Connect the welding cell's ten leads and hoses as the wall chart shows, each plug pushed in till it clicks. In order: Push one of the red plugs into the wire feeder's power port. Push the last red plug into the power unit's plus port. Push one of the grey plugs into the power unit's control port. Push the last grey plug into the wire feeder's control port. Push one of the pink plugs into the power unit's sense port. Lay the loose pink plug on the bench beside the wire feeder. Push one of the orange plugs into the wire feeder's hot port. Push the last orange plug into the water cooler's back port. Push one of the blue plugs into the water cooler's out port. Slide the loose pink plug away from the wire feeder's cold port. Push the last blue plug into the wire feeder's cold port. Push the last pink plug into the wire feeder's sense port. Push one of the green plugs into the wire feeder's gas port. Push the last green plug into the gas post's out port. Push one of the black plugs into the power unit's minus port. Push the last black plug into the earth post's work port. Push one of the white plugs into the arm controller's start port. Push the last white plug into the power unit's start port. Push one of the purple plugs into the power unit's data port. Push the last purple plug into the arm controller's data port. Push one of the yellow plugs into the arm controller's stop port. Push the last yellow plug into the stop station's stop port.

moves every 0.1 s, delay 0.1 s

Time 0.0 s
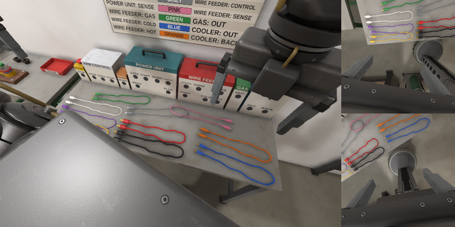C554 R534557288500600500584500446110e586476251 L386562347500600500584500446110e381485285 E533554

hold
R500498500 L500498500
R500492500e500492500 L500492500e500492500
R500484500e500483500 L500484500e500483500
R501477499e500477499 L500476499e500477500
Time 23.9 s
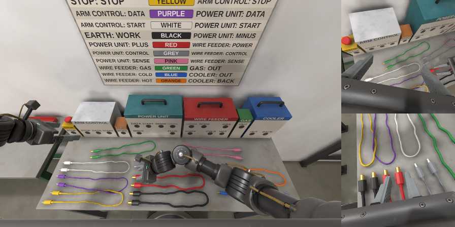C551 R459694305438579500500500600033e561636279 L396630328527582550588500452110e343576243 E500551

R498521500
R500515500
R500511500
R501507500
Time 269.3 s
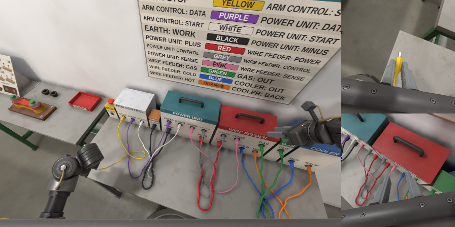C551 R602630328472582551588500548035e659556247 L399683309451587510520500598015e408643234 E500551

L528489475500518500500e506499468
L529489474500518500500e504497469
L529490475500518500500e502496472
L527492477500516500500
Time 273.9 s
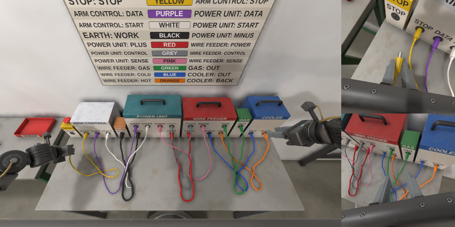C551 R602630328472582551588500548035e659556247 L367684334489587549598500522015e363614238 E500551

L471514534500513500500
L480514528500510500500
L487513523500506500500
L493511517
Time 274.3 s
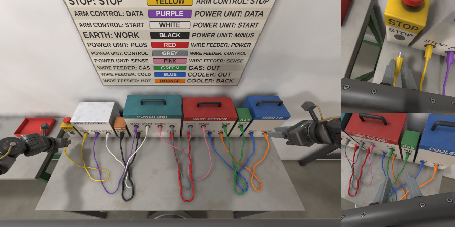C551 R602630328472582551588500548035e659556247 L355690348499587550600500503015e364613254 E500551

L497509513500501500500
L499506507
hold
hold
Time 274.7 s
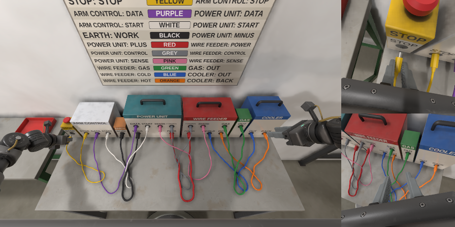C551 R602630328472582551588500548035e659556246 L352694354500587550600499500015e367613262 E500551

hold
hold
L500499504499500501500
L500499507498500501500
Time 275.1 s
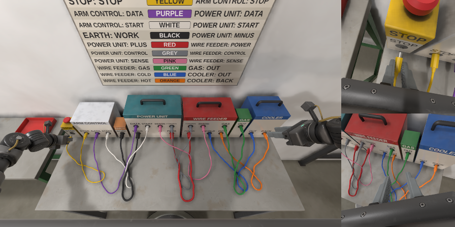C551 R602630328472582551588500548035e659556247 L353694354500587550600500500015e367613262 E500551

L500500508
L500500508
L500500508
L500499507
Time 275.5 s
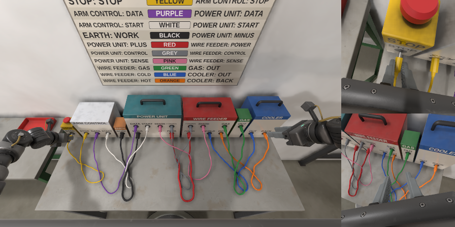C551 R602630328472582551588500548035e659556246 L353694357500587548600500500015e369612266 E500551

L500499505
hold
hold
hold
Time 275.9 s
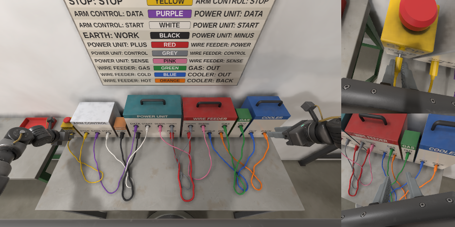C551 R602630328472582551588500548035e659556247 L353694359500588548600500500015e369612269 E500551

L500500507
L500500512
L500500513
L500500512
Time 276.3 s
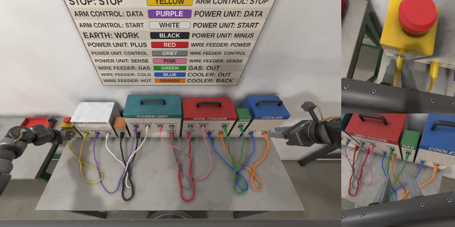C551 R602630328472581551588500548035e659556248 L352694361500588548600500500015e371611273 E500551

R500501502 L500500510
hold
hold
hold
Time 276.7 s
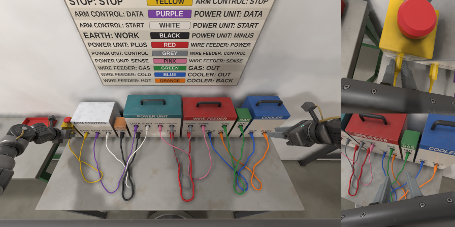C551 R602630328472581551588500548035e659556247 L352694362500588547600500500015e371611274 E500551

L501500505
L501500502502500500516
L501500501
R499500501 L500500500
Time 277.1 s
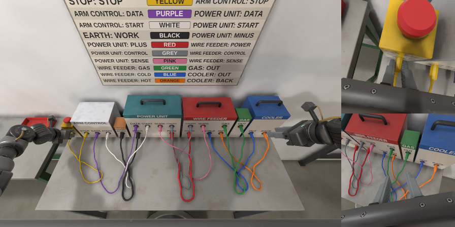C551 R602630328472582551588500548035e659556247 L353694361499588547600501500016e370611272 E500551

hold
L499497497
L499489492
L499480486
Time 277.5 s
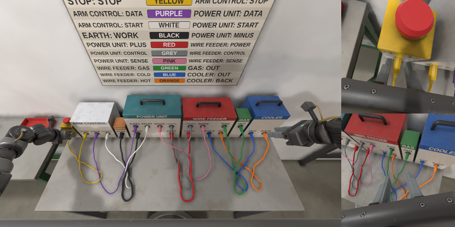C551 R601630328472582551588500548035e659556247 L352693360500588548600501500031e369611269 E500551

L500473479500500500503
L501469471
L500466464
L500465460
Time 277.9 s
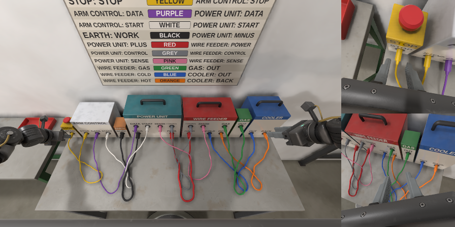C551 R601630328472582551588500548035e659556247 L353684352499588548600501500034e363609258 E500551

L500466458
L500468459
L500473464
L501480473
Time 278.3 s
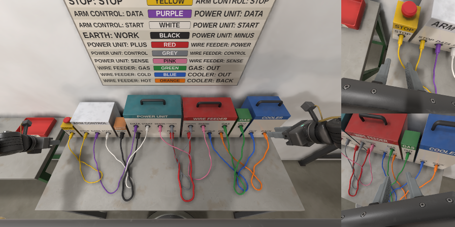C551 R601630328472582551588500548035e659556247 L353668333499588548600501500034e351597237 E500551

L501489485
L500496495
hold
R500500501
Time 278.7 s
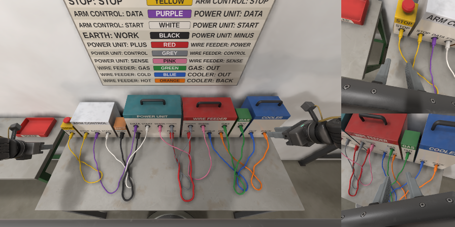C551 R601630328472582551588500548035e659556247 L353664328499588548600501500034e349593233 E500551

hold
hold
hold
hold
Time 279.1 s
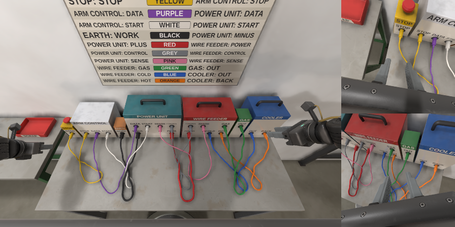C551 R602630328472582551588500548035e659556247 L353664328499588548600501500034e349593233 E500551

hold
hold
hold
hold
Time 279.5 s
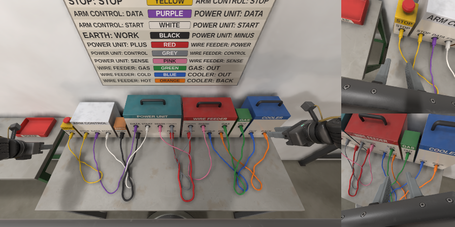C551 R602630328472582551588500548035e659556247 L353664328499588548600501500034e349593233 E500551

hold
hold
hold
hold
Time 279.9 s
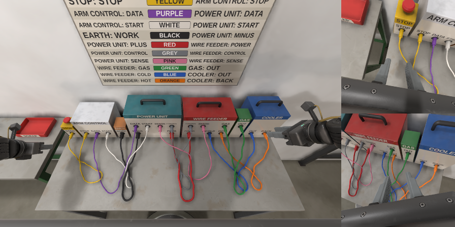C551 R602630328472582551588500548035e659556247 L353664328499588548600501500034e349593233 E500551

done
